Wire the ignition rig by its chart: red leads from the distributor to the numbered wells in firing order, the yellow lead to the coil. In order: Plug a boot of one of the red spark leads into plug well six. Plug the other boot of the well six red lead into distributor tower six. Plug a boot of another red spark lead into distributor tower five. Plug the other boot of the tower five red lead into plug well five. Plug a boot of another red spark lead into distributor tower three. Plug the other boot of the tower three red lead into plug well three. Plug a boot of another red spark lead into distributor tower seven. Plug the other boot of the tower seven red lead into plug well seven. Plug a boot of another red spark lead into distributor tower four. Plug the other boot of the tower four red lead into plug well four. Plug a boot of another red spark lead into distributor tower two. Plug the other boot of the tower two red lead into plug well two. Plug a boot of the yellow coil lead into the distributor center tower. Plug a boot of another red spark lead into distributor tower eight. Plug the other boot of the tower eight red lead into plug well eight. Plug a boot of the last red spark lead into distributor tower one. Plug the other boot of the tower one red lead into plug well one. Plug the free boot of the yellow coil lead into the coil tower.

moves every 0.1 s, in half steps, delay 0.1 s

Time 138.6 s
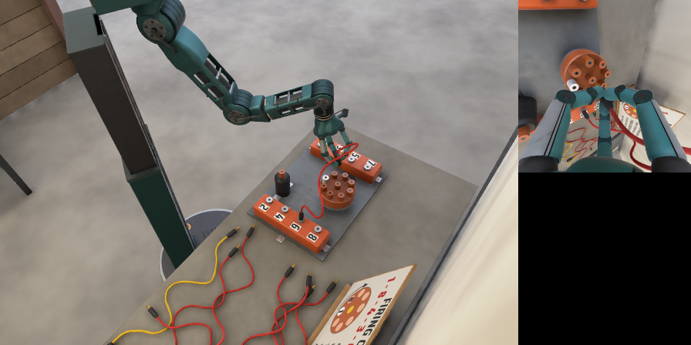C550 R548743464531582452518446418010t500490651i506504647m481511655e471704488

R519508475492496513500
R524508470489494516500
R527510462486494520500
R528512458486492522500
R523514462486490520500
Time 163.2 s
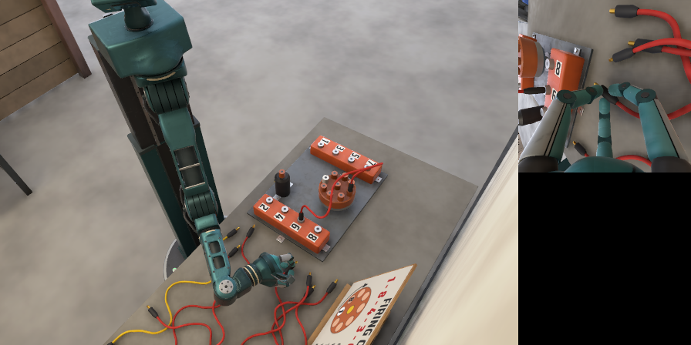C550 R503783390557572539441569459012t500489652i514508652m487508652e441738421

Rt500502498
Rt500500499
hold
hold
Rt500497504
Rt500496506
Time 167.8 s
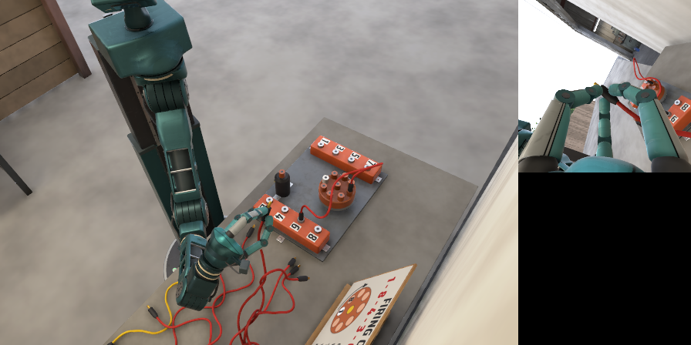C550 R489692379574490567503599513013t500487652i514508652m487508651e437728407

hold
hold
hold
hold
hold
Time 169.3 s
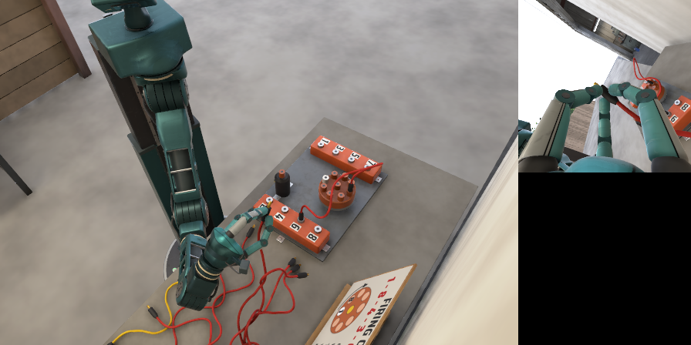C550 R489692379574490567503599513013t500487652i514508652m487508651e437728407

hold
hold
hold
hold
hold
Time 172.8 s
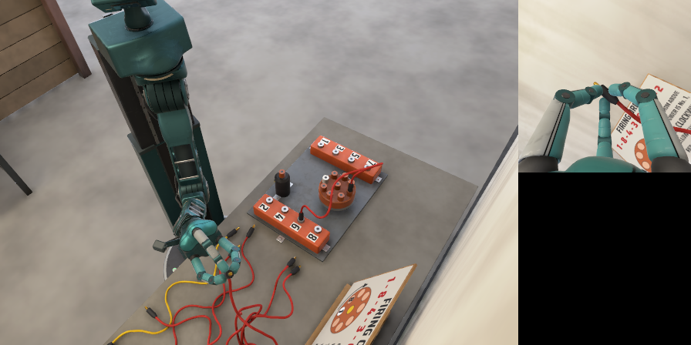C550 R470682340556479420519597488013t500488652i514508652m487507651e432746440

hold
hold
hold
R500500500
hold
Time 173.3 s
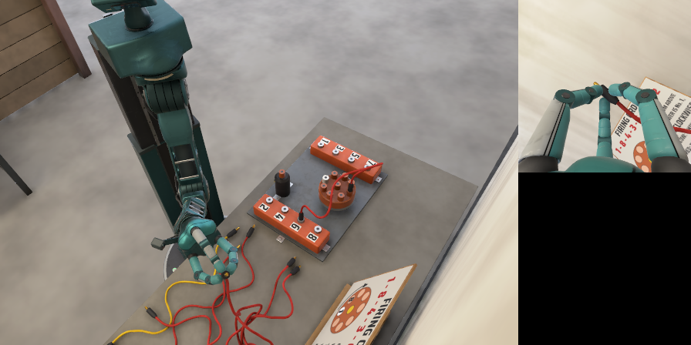C550 R469682340554480418519598488013t500488652i514508652m487507651e432746441

hold
hold
hold
hold
hold
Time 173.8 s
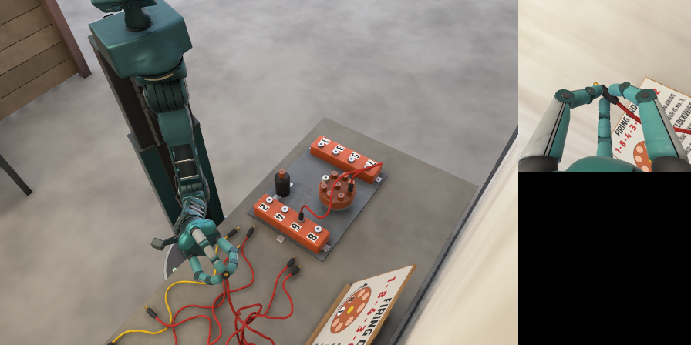C550 R469682340554480418519597488013t500488652i514508652m487507651e432746441

hold
hold
hold
hold
hold
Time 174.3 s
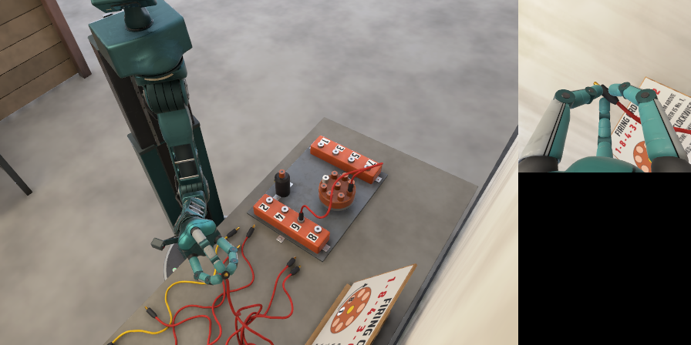C550 R469682340554480418519598488013t500488652i514508652m487507651e432746441

hold
hold
hold
hold
hold
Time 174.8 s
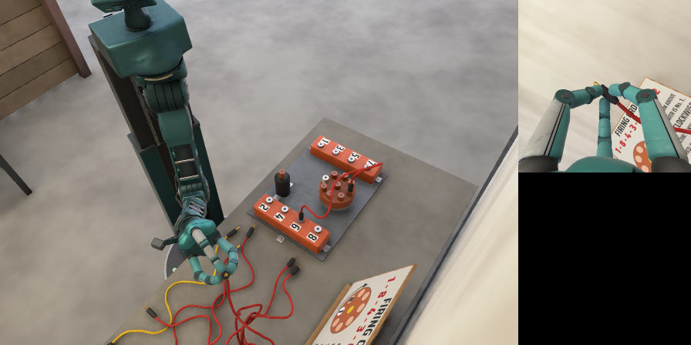C550 R469682340554480418519598488013t500488652i514508652m487507651e432746441

hold
hold
hold
hold
hold
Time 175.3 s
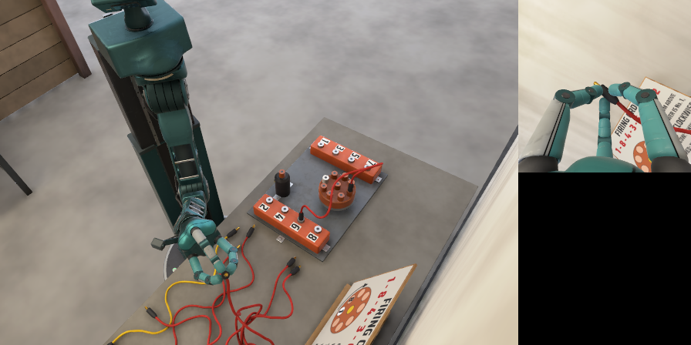C550 R469682340554480418519598488013t500488652i514508652m487507651e432746441

hold
hold
hold
hold
hold
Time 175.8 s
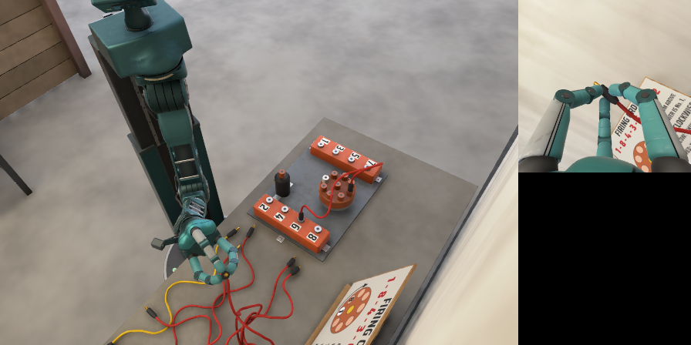C550 R469682340554480418519598488013t500488652i514508652m487507651e432746441

hold
hold
hold
hold
hold
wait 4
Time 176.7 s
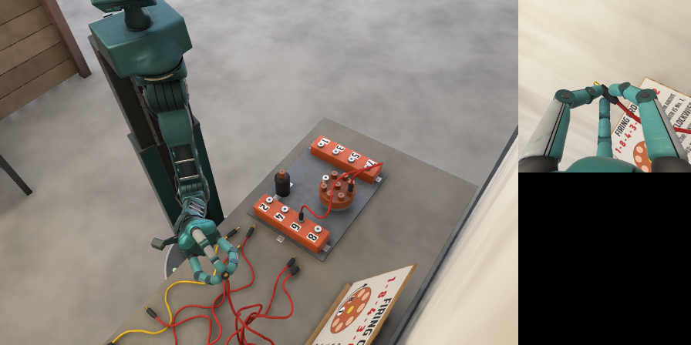C550 R469682340554480418519598488013t500488652i514508652m487507651e432746441

hold
hold
hold
hold
hold
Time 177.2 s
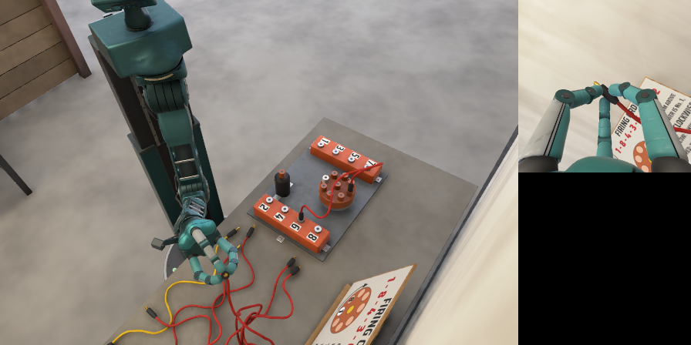C550 R469682340554480418519598488013t500488652i514508652m487507651e432746441

hold
hold
hold
hold
hold
hold
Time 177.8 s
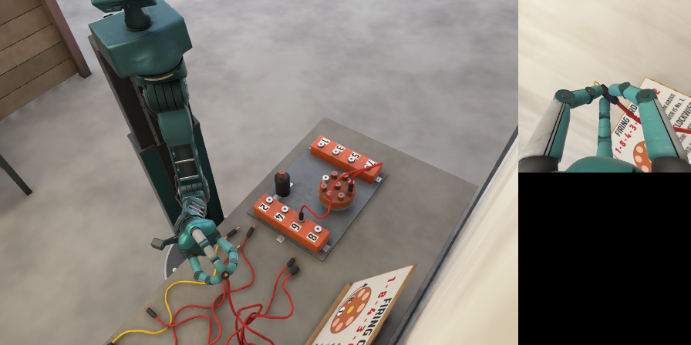C550 R469682340554480418519598488013t500488652i514508652m487507651e432746441

hold
hold
hold
hold
hold
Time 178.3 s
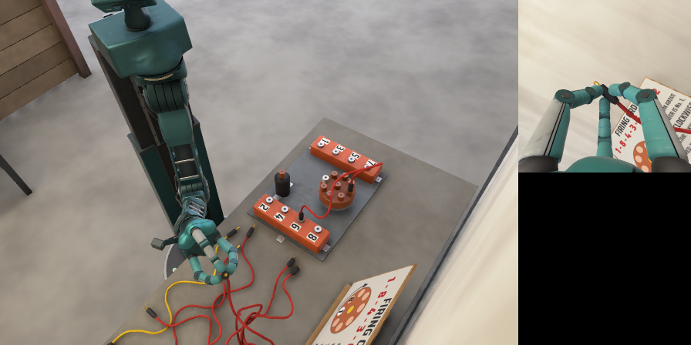C550 R469682340554480418519597488012t500488652i514508652m487507651e432746441

hold
hold
hold
hold
hold
hold
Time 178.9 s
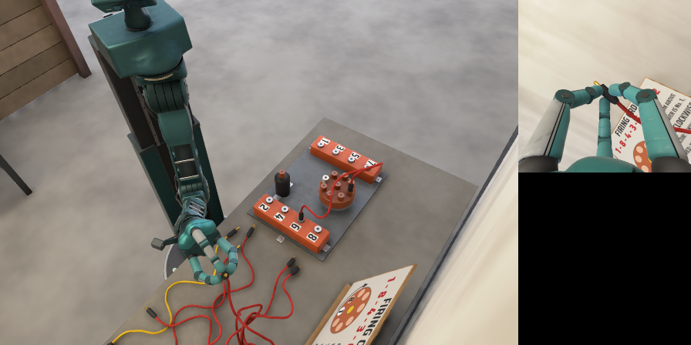C550 R469682340554480418519598488012t500488652i514508652m487507651e432746441

hold
hold
hold
hold
hold
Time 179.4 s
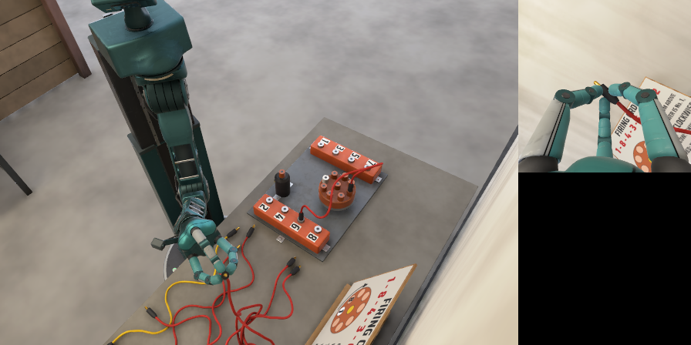C550 R469682340554480418519598488012t500488652i514508652m487507651e432746441

hold
hold
hold
hold
hold
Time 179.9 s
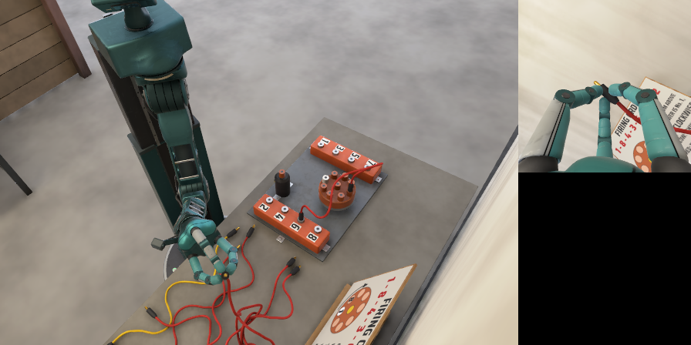C550 R469682340554480418519598488012t500488652i514508652m487507651e432746441

hold
hold
hold
hold
hold
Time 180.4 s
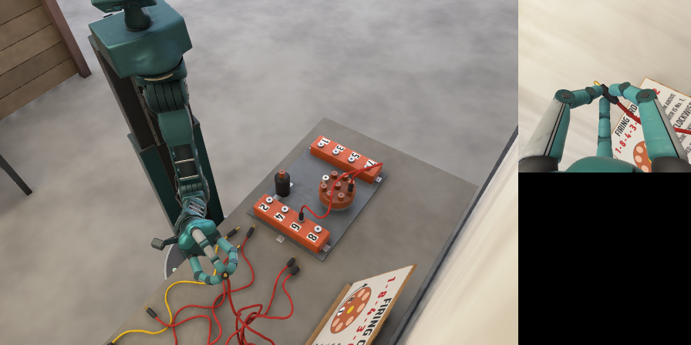C550 R469682340554480418519598488012t500488652i514508652m488507651e432746441

hold
hold
hold
hold
hold
hold
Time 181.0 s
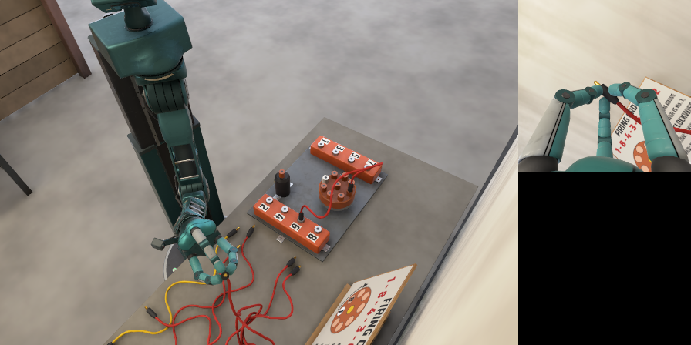C550 R469682340554480418519598488012t500488652i514508652m488507651e432746441

hold
hold
hold
hold
hold
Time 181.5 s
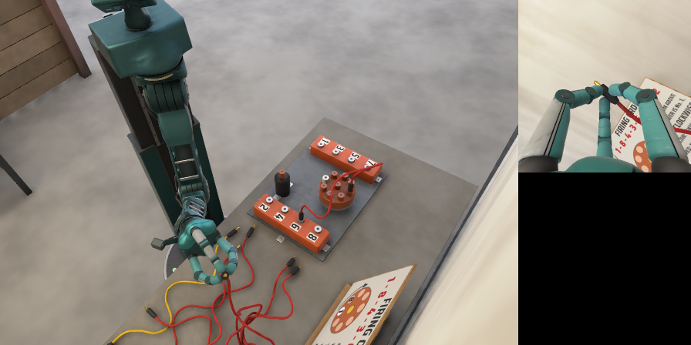C550 R469682340554480418519598488012t500488652i514508652m488507651e432746441

hold
hold
hold
hold
hold
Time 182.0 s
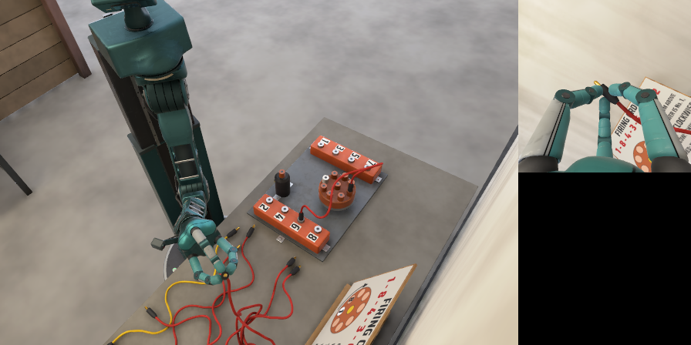C550 R469682340554480418519597488012t500488652i514508652m488507651e432746441

hold
hold
hold
hold
hold
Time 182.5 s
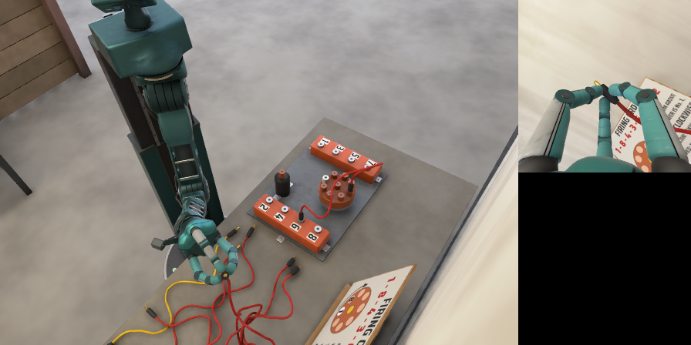C550 R469682340554480418519598488012t500488652i514508652m488507651e432746441

hold
hold
hold
hold
hold
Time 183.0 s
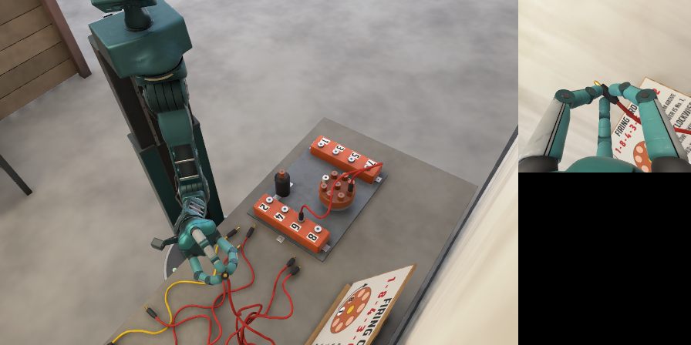C550 R469682340554480418519598488012t500488652i514508652m488507651e432746441

hold
hold
hold
hold
hold
hold
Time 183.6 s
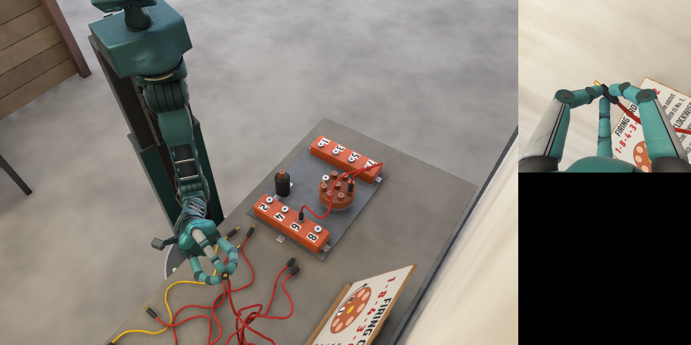C550 R469682340554480418519598488012t500488652i514508652m488507651e432746441

hold
hold
hold
hold
hold
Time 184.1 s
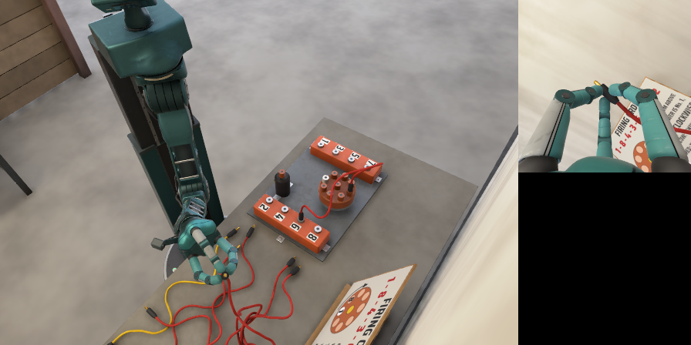C550 R469682340554480418519598488012t500488652i514508652m488507651e432746441

hold
hold
hold
hold
hold
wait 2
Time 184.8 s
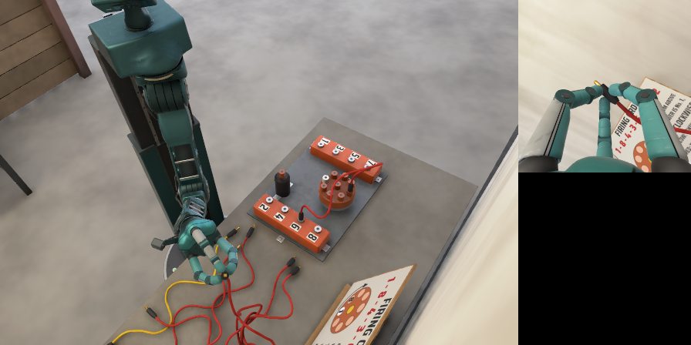C550 R469682340554480418519598488012t500488652i514508652m488507651e432746441

hold
hold
hold
hold
R498438502486500497500
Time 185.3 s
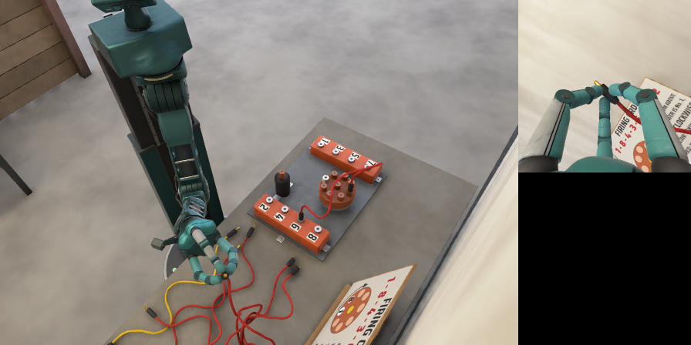C550 R469682340554480418519598488012t500488652i514508652m488507651e432746441

R498396502476502496500
R498462502490502498500
R497548504510500502500
R495508505502500500500
R497430506484500497500
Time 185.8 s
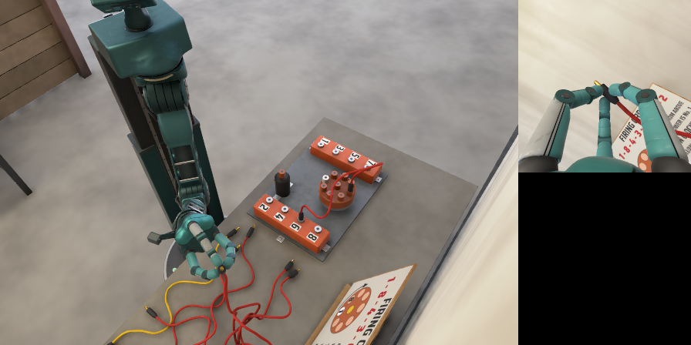C550 R468677341553475419519597483012t500488652i514508652m488507651e432745438

R497470504492500499500
R496550499512502502500
R496510501502502500500
R497430506482500499500
R497470506492500499500
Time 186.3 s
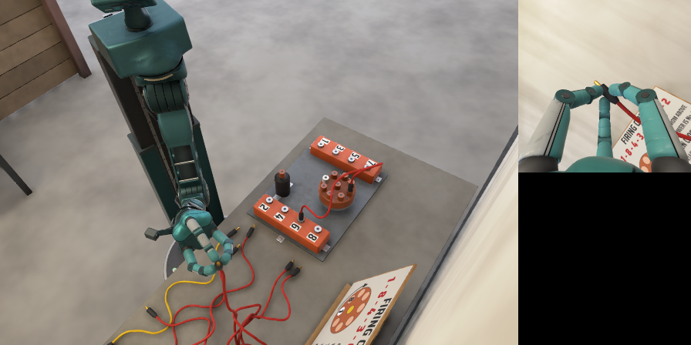C550 R467670341552470420520595477012t500488652i514508652m488507651e432745437

R498548502512500502500
R498510502502502500500
R497430504484502497500
R497470504494500499500
R498550502512500502500
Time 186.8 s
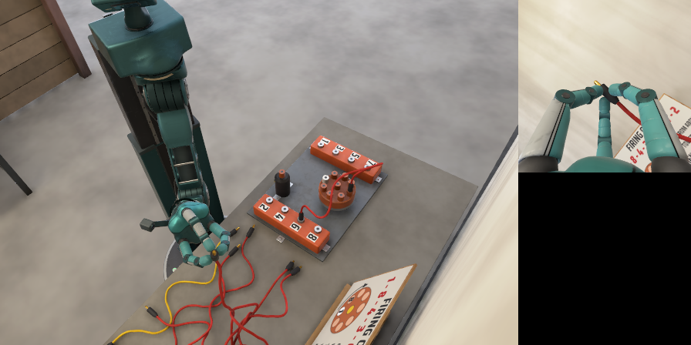C550 R467663342551465421521594472012t500488652i514508652m488507651e433744433

R495510503502500500500
R497430506482500497500
R497470504492502499500
R498550502512502502500
R497508504502500500500
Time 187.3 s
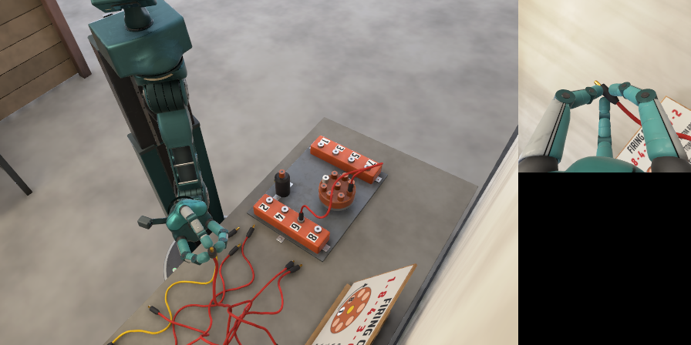C550 R466665342551467421520594473012t500488652i514508652m488507651e433743432

R497430506484500499500
R497470504492500499500
R496560501514500503500
R498570502516500503500
R499526504
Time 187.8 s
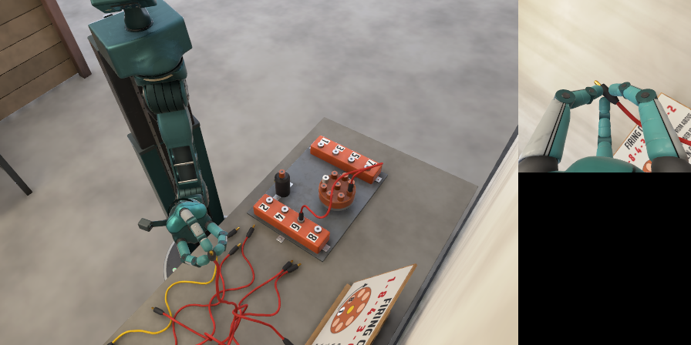C550 R465669343551469420520595476012t500488652i514508652m488507651e432744434

hold
hold
R500502498
hold
hold
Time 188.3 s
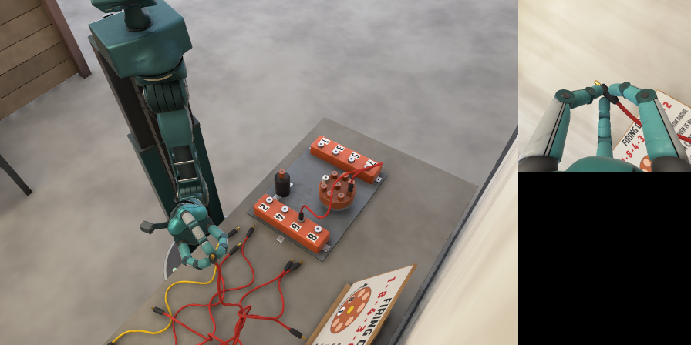C550 R465670343551469420520595476012t500488652i514508652m488507651e431745437

hold
hold
hold
hold
hold
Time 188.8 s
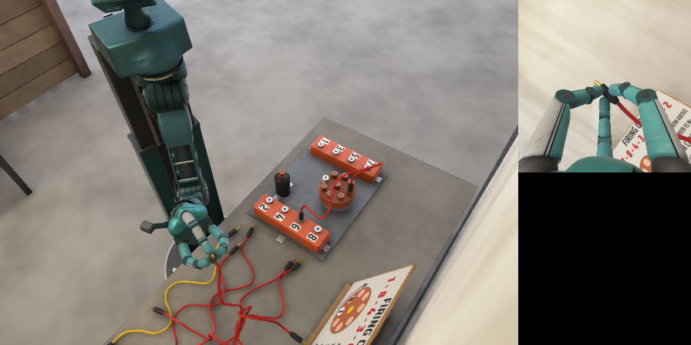C550 R465670343551469420520595476012t500488652i514508652m488507651e431745437

hold
hold
hold
hold
hold
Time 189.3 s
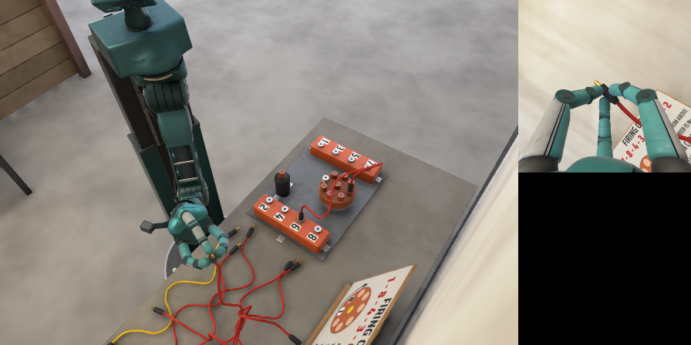C550 R465670343551469420520595476012t500488652i514508652m488507651e431745437

hold
hold
hold
hold
hold
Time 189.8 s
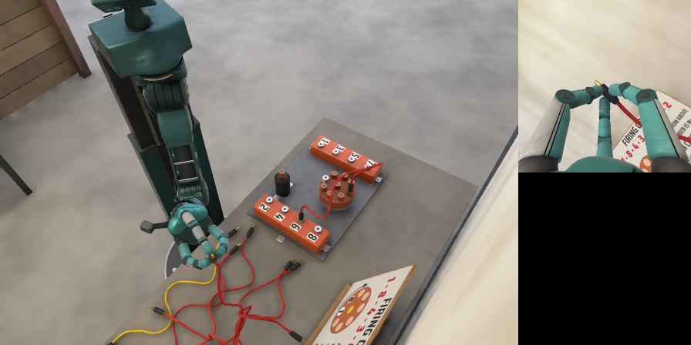C550 R465670343551469420520595476012t500488652i514508652m488507651e431745437

hold
hold
hold
hold
hold
hold
